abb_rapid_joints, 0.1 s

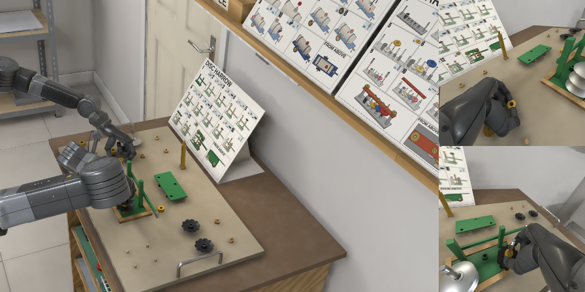R joints 117 22 -115 122 -124 86 -22, 483 -56 94, 30 29 -91, 71 -70 1, 10, tips 15 29 124, 16 62 126, 7 45 63, -10 42 56, -22 42 51. L joints 93 55 -102 92 101 -33 17, 557 195 18, -14 -40 -91, -94 34 0, 6, tips 18 -31 106, 18 -61 108, 7 -44 69, -10 -40 61, -21 -40 56. Torso joints 213. Base. Camera 64 -1255 1157, 43 71 -56, 88 -46 9
T_ROB_R: MoveAbsJ [116.5,22.1,-114.8,122.0,-123.7,86.0,-22.0], vmax, fine, tool0;
T_ROB_R: g_MoveTo 9.9;
T_ROB_R: Set_thumb [14.9,28.6,124.3];
T_ROB_R: Set_index [15.5,61.9,125.6];
T_ROB_R: Set_middle [6.6,45.0,62.7];
T_ROB_R: Set_ring [-10.2,41.6,56.3];
T_ROB_R: Set_little [-21.9,41.6,51.0];
T_ROB_L: MoveAbsJ [92.7,55.4,-101.6,92.4,101.3,-32.7,17.2], vmax, fine, tool0;
T_ROB_L: g_MoveTo 6.0;
T_ROB_L: Set_thumb [18.2,-31.5,106.2];
T_ROB_L: Set_index [18.3,-61.0,108.3];
T_ROB_L: Set_middle [6.6,-44.1,69.3];
T_ROB_L: Set_ring [-9.7,-39.9,61.2];
T_ROB_L: Set_little [-20.8,-39.6,55.7];
Set_torso [212.9];
Set_base [0.0,0.0,0.0];

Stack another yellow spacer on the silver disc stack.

T_ROB_R: g_MoveTo 17.1;
T_ROB_R: Set_thumb [14.9,24.6,124.3];
T_ROB_R: Set_index [14.5,68.5,125.7];
T_ROB_R: Set_middle [6.6,45.0,64.7];
T_ROB_R: Set_ring [-10.2,40.6,58.3];
T_ROB_R: Set_little [-21.9,40.6,52.0];
T_ROB_L: g_MoveTo 0.0;
T_ROB_L: Set_thumb [18.5,-36.4,103.8];
T_ROB_L: Set_index [19.5,-53.6,105.0];
T_ROB_L: Set_middle [6.6,-44.1,66.3];
T_ROB_L: Set_ring [-9.7,-40.4,58.2];
T_ROB_L: Set_little [-20.9,-39.8,54.6];
Set_base [-0.1,0.0,0.0];
